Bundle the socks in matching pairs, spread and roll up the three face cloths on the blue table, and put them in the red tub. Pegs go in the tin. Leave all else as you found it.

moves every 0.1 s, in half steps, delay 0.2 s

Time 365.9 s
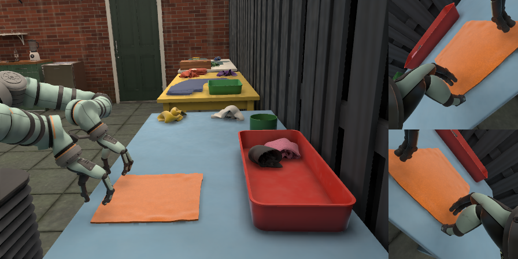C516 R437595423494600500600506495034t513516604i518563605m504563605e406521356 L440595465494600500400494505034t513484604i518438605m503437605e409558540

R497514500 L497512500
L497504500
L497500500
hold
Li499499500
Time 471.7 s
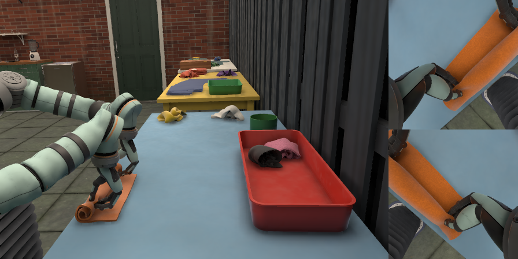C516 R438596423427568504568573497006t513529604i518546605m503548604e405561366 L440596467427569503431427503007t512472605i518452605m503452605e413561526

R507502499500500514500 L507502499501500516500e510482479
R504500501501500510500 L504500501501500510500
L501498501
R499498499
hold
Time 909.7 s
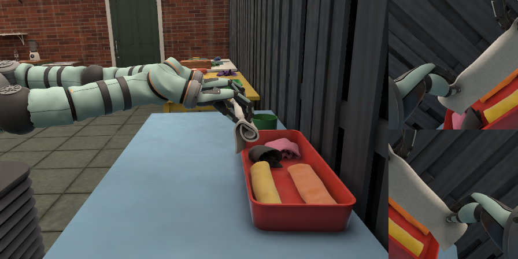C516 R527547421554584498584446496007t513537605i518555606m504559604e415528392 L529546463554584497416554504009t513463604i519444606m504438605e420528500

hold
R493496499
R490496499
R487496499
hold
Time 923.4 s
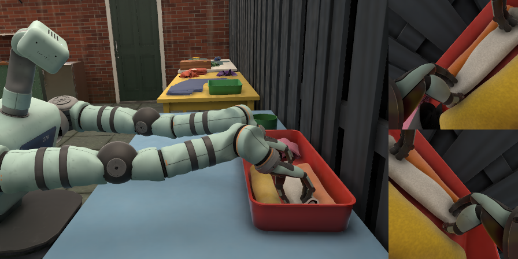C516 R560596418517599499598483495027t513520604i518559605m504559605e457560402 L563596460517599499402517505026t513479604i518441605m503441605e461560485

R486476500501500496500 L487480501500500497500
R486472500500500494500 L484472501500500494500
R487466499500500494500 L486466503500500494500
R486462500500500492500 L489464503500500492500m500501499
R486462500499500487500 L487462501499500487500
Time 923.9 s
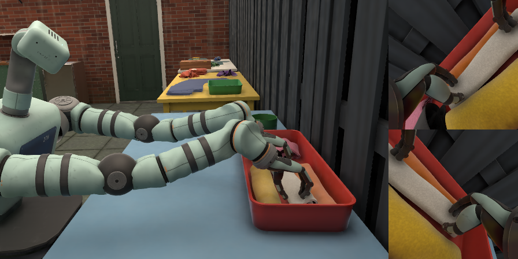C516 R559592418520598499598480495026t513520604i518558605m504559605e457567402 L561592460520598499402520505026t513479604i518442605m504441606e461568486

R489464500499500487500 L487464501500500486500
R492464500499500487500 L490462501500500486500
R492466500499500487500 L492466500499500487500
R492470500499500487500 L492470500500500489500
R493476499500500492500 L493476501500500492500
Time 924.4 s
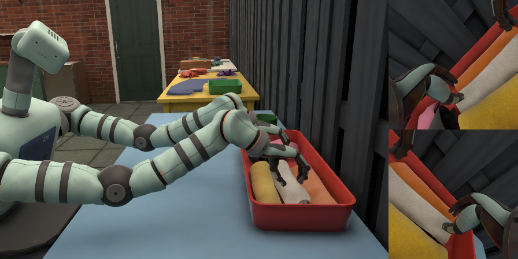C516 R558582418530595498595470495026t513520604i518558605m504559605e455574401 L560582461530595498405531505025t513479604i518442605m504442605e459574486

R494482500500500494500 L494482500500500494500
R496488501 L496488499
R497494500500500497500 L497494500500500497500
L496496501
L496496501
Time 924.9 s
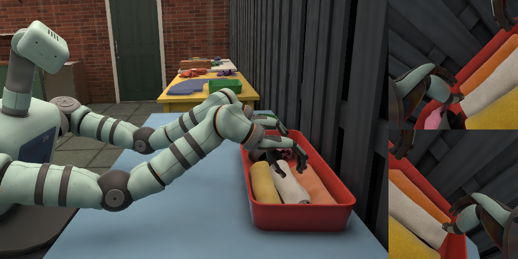C516 R557577418537593498593463495026t513520604i518558605m504559605e455576401 L559577460537593498407537505025t513479604i518442605m504442605e459576486

hold
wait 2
R499496501 L499496501
hold
R497496500
hold
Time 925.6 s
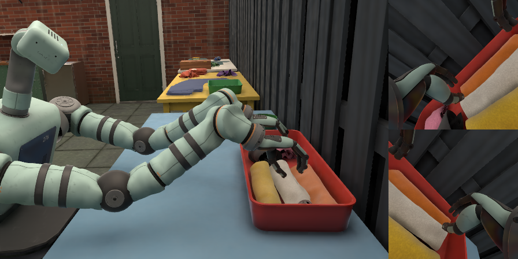C516 R557577418538593498592462495026t513520604i518558605m504559605e455576401 L560576461538593498408538505025t513479604i517442605m504442605e459577487

hold
R496492499t500494500i500507500m500506500 L497494500t500506500i500494500m500494500
R497488497t500488500i500512500m500512500 L497488500t500512500i500488500m500488500
R499482499t500484500i500516500m500516500 L497482500t500516500i500484500m500484500
R499476499500500497500t500482500i500517500m500517500 L499478501500500497500t500518500i500483500m500483500
R499472496t500482499i500518499m500518500 L500472503t500518499i500483499m500483500
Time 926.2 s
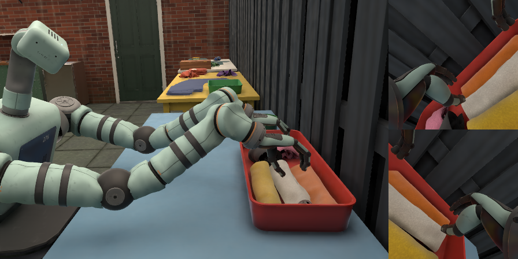C516 R558575418538593498593462495047t513510604i518569605m503570605e455575401 L560575461538593498408538505046t513490605i518431605m504431605e459575486

R500468494500498497500t500485499i500513499m500515500 L500468503500500497500t500515498i500486498m500485500
R499470496500498497500i500508499 L500470503i500492499
R499476496500500497500 L499476501t500505499i500496499
R497480497 L499480501499500499500i500499500
R497486497 L497484503
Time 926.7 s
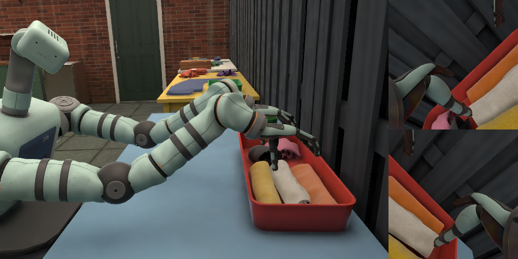C516 R559568417540592498592460496081t513490603i518589604m503589605e456571401 L561569461539592498408539505081t512509603i518411604m504411605e460571487

R497492500
R497494500
hold
hold
hold
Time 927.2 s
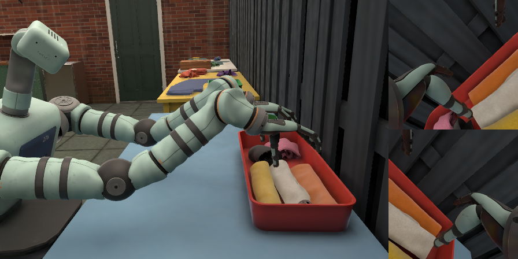C516 R559566417540592498591460496081t513490603i518589604m503590605e456569401 L561567462540592497408540505081t512511603i518411604m504411605e460570487

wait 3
R494490500499500499500 L494488500501500499500
R492474500500500497500e494470497 L494472500e494466503
R492454500e486438500 L492456500500500497500e487436501
R489440500e482412501 L489440500e480416500
R489440500e483406500 L489440500e483406500
R494448500e484406499 L494448500e484406501
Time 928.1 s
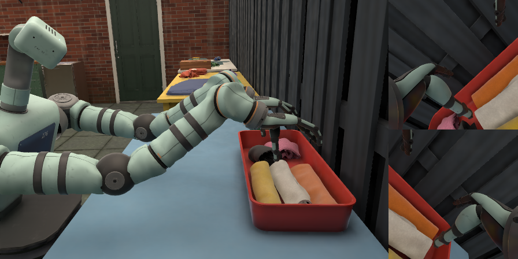C516 R559561417541591498591459496081t513490603i518589604m503590605e455563401 L561561462541591498409541505081t512511603i518411604m504411605e459564487

R500460500500500500500e483410500 L499460501e484410501
R500466500e484408501 L500464500e483406500
R496462501e482396504 L497464500e482394499
R487452499500500497500e477380506 L487452501500500497500e479386496
R476426499500500494500e463324514 L476424504500500494500e462322487
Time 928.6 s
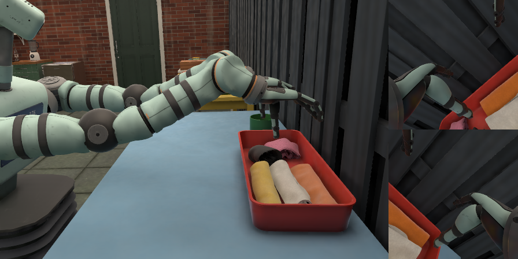C516 R559547417541591498591459496081t513490603i518589604m503590605e450539401 L561548461541591498409541505081t512511603i518411604m504411605e454539486

R469410497499500493500e465358510 L470410504499500493500e463352492
R467418496500500494500e483454497 L469418506499500493500e483454506
R482458499e496506493 L482456501e499508507
Le501510504
R499502499500500500500
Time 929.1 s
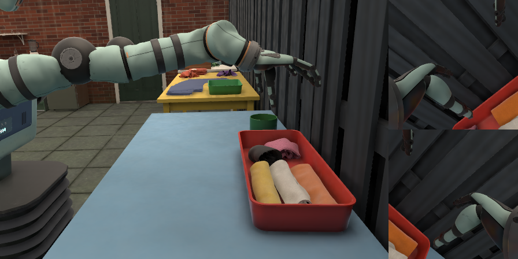C516 R555528417545589498589455496081t513490603i518589604m503590605e443507403 L558528462545589498411545505081t512511603i518411604m504411605e447507485

hold
hold
hold
hold
hold
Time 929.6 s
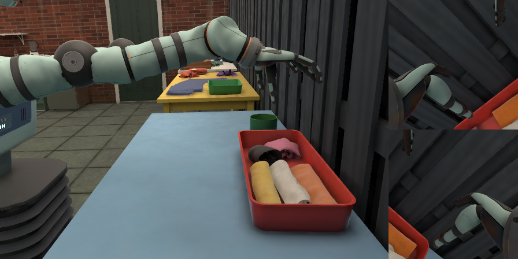C516 R556527417545589498589455496081t513490603i518589604m503590605e443508403 L559528461545589498411545505081t512511603i518411604m504411605e447507485

hold
R492498500
hold
hold
hold
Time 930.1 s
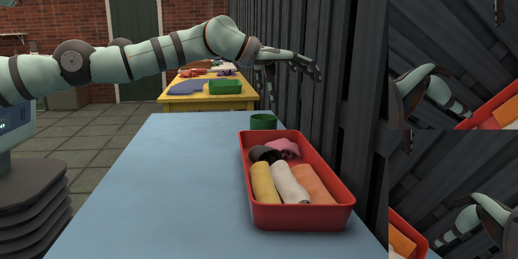C516 R556527417545589498589455496081t513490603i518589604m503590605e443508403 L558527462545589497411545505081t512511603i518411604m504411605e447507485

hold
hold
hold
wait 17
B497500500
B488500500
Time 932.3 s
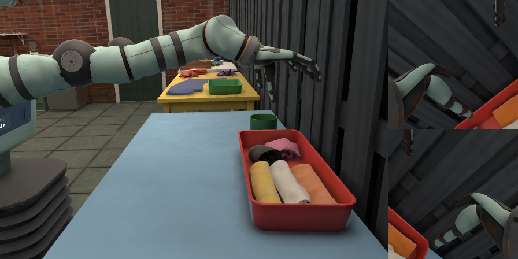C516 R556527417545589498589455496081t513490603i518589604m503590605e443508403 L558527462545589498411545505081t512511603i518411604m504411605e446507485

B475500500
B464500500
B454500500
B446501500
R480500497 L479500504500500500500 B440501500
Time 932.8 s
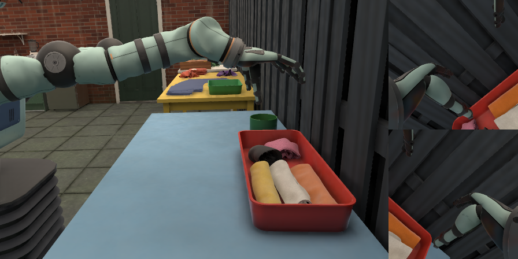C516 R545527418545589498589455496081t513490603i518589604m503590605e433507404 L547527462545589498411545505081t512511603i518411604m504411605e436506486

B437500500
B437500500
L490498501 B439501500
Le507528504 B443501499
R493498499 L494500503 B451500499
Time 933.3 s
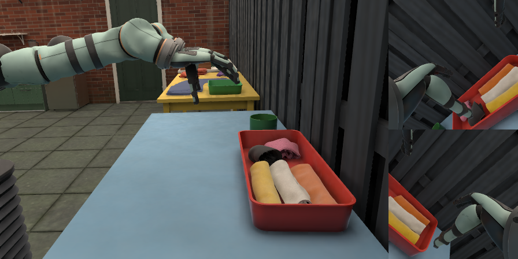C516 R506527419545589498589455496081t513490603i518589604m503590605e393507406 L508527464545589498411545505081t512511603i518411604m504411605e396504488

B460500500
B470500500
B482500500
hold
hold
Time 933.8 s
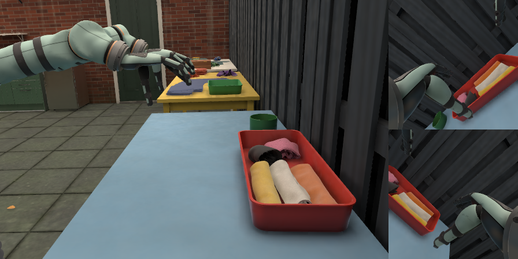C516 R486527420546589498589454495081t513490603i518589604m503590605e375508406 L488527465545589497411545505081t512511603i518411604m504411605e379508489

L501500501
hold
hold
hold
hold
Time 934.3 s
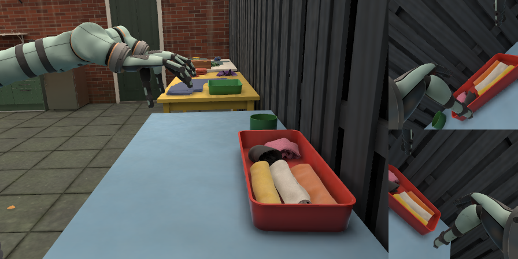C516 R487527420545589498589455496081t513490603i518589604m503590605e373508406 L489528465545589497411545505081t512511603i518411604m504411605e377508489

hold
hold
hold
hold
hold
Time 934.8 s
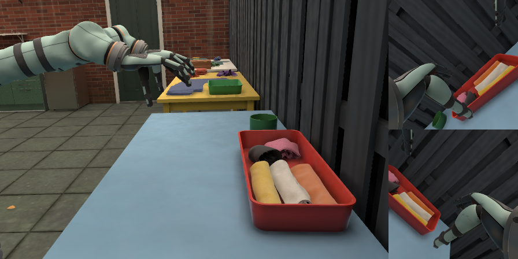C516 R487527420545589498589455496081t513490603i518589604m503590605e373508406 L489527465545589497411545505081t512511603i518411604m504411605e377508489

hold
hold
hold
hold
hold
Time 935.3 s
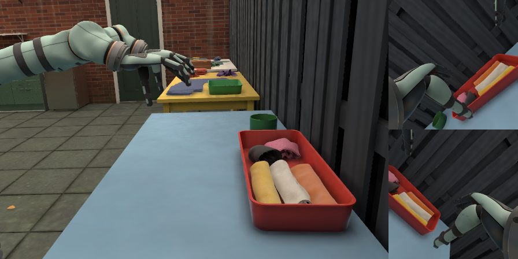C516 R487527420545589498589455496081t513490603i518589604m503590605e373508406 L489527465545589497411545505081t512511603i518411604m504411605e377508489

hold
hold
hold
hold
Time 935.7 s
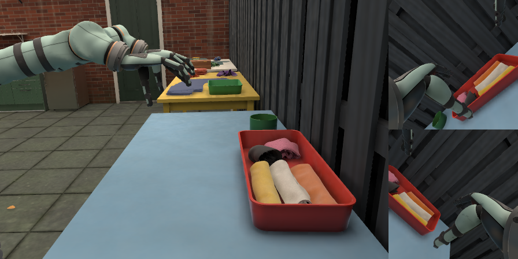C516 R487527420545589498589455496081t513490603i518589604m503590605e374508406 L489527465545589497411545505081t512511603i518411604m504411605e377508489

hold
hold
hold
hold
hold
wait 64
done
